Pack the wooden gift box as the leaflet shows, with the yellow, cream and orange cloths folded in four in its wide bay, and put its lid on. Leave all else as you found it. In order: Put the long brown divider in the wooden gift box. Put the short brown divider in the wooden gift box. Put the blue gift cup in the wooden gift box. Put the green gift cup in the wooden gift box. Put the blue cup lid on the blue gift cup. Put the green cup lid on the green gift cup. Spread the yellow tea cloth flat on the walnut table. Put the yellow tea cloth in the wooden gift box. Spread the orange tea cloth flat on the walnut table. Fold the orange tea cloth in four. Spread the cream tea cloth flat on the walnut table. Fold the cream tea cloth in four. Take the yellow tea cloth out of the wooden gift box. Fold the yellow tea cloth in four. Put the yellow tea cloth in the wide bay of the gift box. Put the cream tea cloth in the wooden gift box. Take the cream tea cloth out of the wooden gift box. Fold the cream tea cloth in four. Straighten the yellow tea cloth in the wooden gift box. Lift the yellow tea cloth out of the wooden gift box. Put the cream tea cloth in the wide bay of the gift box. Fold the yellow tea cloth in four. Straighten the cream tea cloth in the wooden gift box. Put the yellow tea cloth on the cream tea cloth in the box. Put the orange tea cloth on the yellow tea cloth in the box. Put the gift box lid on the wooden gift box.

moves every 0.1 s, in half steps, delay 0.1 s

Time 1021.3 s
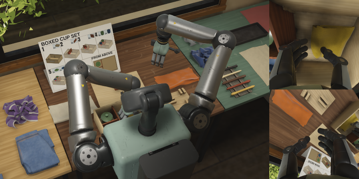C551 R551826563500600500465500406022t500479645i523519647m500519646r477519647e608745518 L514875502500600500590500544035t500527645i523474647m500474646r477474646e455761481

L504512501
L501516498
L500516497
L500514497
L500512497
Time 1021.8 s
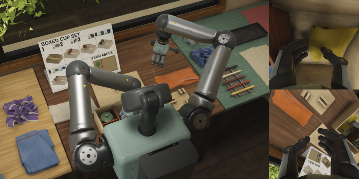C551 R551826563500600500465500406022t500479645i523519647m500519646r477519647e608745518 L515879502500600500590500544035t500527645i523474647m500474646r477474646e457764483

L498508499
L498506499
L500504497
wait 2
Lt500497500i500504500m500502500r500502500
Lt500496500i500505500m500504500r500504500
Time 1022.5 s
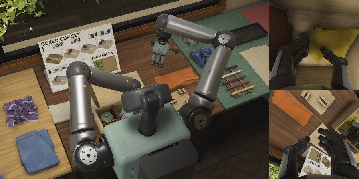C551 R551826563500600500465500406022t500479645i523519647m500519646r477519647e608745518 L515880502500600500590500544034t500527645i523474647m500474646r477474646e457765483

hold
Lt500496500i500505500m500504500r500504500
Lt500496500i500505500m500504500r500504500
Li500505500
Lt500496501i500505500m500504501r500504501
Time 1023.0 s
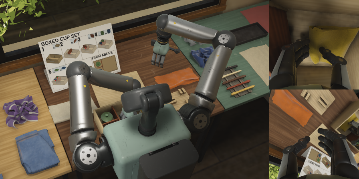C551 R551826563500600500465500406022t500479645i523519647m500519646r477519647e608745518 L515880502500600500590500544025t500523644i523482647m500480646r477480646e457765483

Li500505500m500504500r500504500
Lt500496500i500505500m500505500r500504500
Lt500495500i500505500m500506500r500505500
Lt500494500i500505500r500505500
Li500505500m500505500r500505500
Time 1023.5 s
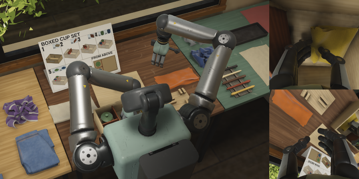C551 R551826563500600500465500406022t500479645i523519647m500519646r477519647e608745518 L515880502501600500590499544017t500520645i523488647m500485647r477486647e456765483

Lt500500499i500506500m500506500r500505500
L495504496t500501500i500506500m500506500r500505500
Li500506499m500506499r500505500
Li500506499m500507499r500505500
Li500506500m500506500r500505500
